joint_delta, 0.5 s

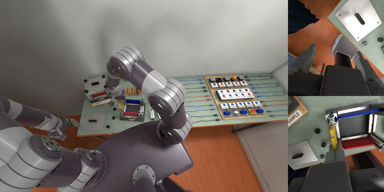R joints -28 28 35 91 0 26 55, 398 -12 184, 0 0 -100, -45 -89 0, 5. L joints 28 14 32 119 0 14 -13, 310 322 216, 1 0 -100, 25 -97 0, 94. Torso joints 831. Base. Camera 3 -24 889, 45 -20 -87, -39 -92 0

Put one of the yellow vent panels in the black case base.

R502517504490507493492495 B500500500
